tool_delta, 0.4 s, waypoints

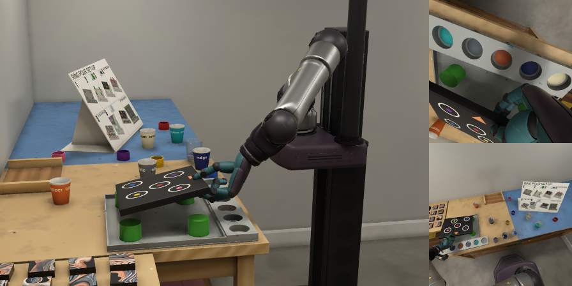R -34 458 1368, -98 15 13, 14 99 -6, 10, tips 15 34 124, 24 58 125, 8 58 125, -11 42 56, -22 42 51. Base. Camera 1399, 0 25 97, 100 -1 0

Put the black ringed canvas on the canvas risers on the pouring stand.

R501511501501503506490t507538480i497484494m497481490r500500500l501500500 B500500500
